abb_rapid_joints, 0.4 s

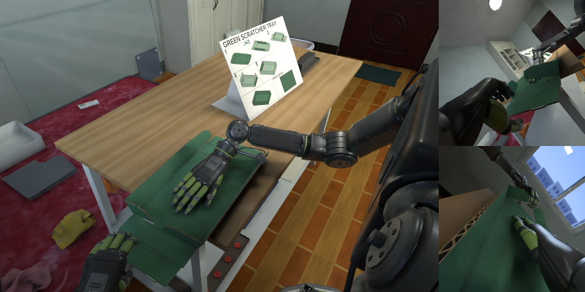R joints 28 12 -30 81 69 -68 -69, 474 10 739, 14 30 -95, 1 95 30, 29, tips 55 104 74, 27 143 97, 4 153 103, -18 145 97, -40 123 85. L joints 11 29 10 76 108 -79 -86, 477 269 800, 34 -63 -70, -31 62 -72, 55, tips 15 -12 124, 21 -82 126, 4 -82 125, -12 -82 122, -28 -85 109. Torso joints 372. Base. Camera 131 437 1384, 43 -65 -63, -83 -56 0
T_ROB_R: MoveAbsJ [27.6,12.2,-30.2,81.3,69.5,-68.3,-68.7], vmax, fine, tool0;
T_ROB_R: g_MoveTo 28.8;
T_ROB_R: Set_thumb [55.1,104.2,74.1];
T_ROB_R: Set_index [26.9,143.1,97.1];
T_ROB_R: Set_middle [4.4,153.0,102.5];
T_ROB_R: Set_ring [-17.5,144.8,97.0];
T_ROB_R: Set_little [-39.6,123.3,85.0];
T_ROB_L: MoveAbsJ [11.3,29.2,9.9,75.6,108.0,-78.5,-86.0], vmax, fine, tool0;
T_ROB_L: g_MoveTo 54.6;
T_ROB_L: Set_thumb [15.2,-12.4,124.2];
T_ROB_L: Set_index [21.1,-81.9,125.6];
T_ROB_L: Set_middle [4.4,-82.0,125.1];
T_ROB_L: Set_ring [-12.5,-82.5,121.8];
T_ROB_L: Set_little [-27.8,-84.9,109.4];
Set_torso [372.0];
Set_base [0.0,0.0,0.0];

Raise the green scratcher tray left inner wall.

T_ROB_R: MoveAbsJ [28.3,12.1,-32.1,80.5,65.1,-68.5,-65.6], vmax, fine, tool0;
T_ROB_R: g_MoveTo 13.8;
T_ROB_R: Set_thumb [55.4,104.7,74.3];
T_ROB_R: Set_index [21.8,124.5,113.1];
T_ROB_R: Set_middle [4.3,144.5,111.0];
T_ROB_R: Set_ring [-17.5,144.3,97.2];
T_ROB_R: Set_little [-39.6,123.5,85.1];
T_ROB_L: MoveAbsJ [10.6,28.0,8.8,81.8,106.0,-75.4,-81.0], vmax, fine, tool0;
T_ROB_L: g_MoveTo 54.2;
T_ROB_L: Set_thumb [15.3,-12.1,124.3];
T_ROB_L: Set_index [21.0,-81.2,125.1];
T_ROB_L: Set_middle [4.4,-81.8,125.1];
T_ROB_L: Set_ring [-12.5,-82.3,121.8];
T_ROB_L: Set_little [-27.9,-85.3,109.2];
